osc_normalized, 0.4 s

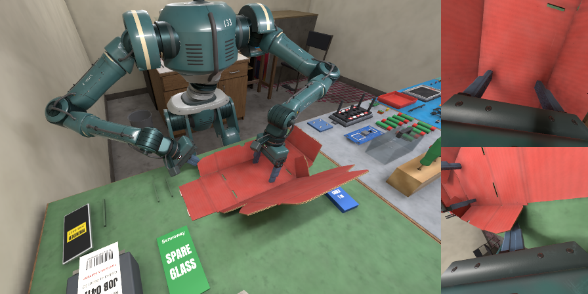R 305 -135 829, 0 67 -74, 1 -74 -67, 0. L 419 60 818, 0 -13 -99, -100 0 0, 90. Base. Camera 797 -278 1330, -70 32 -64, 42 91 -1

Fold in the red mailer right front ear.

[0.080, -0.017, 0.026, 0.000, 0.000, 0.000, 1.00, 0.000, 0.000, 0.000, 0.000, 0.000, 0.000, -0.64, 0.000, 0.000, 0.000]
